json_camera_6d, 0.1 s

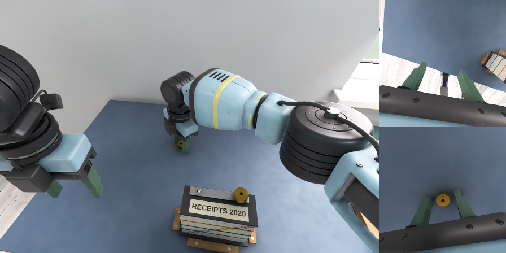R -29 57 602, -1 73 69, 59 56 -58, 45. L -202 112 327, 1 72 69, 100 1 -2, 66. Base. Head 0 44. Camera 1231, 0 -72 -69
{"right": {"position": [-0.029, 0.057, 0.602], "rotation": [0.806, -0.399, 0.436, 0.591, 0.560, -0.580], "gripper": 0.045}, "left": {"position": [-0.202, 0.112, 0.327], "rotation": [0.016, -0.692, 0.722, 1.000, 0.006, -0.017], "gripper": 0.066}, "base": [0.000, 0.000, 0.000], "head": [-0.002, 0.768]}

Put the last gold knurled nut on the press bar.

{"right": {"position": [-0.029, 0.059, 0.604], "rotation": [0.806, -0.399, 0.437, 0.591, 0.561, -0.580], "gripper": 0.020}, "left": {"position": [-0.202, 0.112, 0.328], "rotation": [0.016, -0.691, 0.722, 1.000, 0.005, -0.017], "gripper": 0.066}, "base": [0.000, 0.000, 0.000], "head": [-0.002, 0.768]}
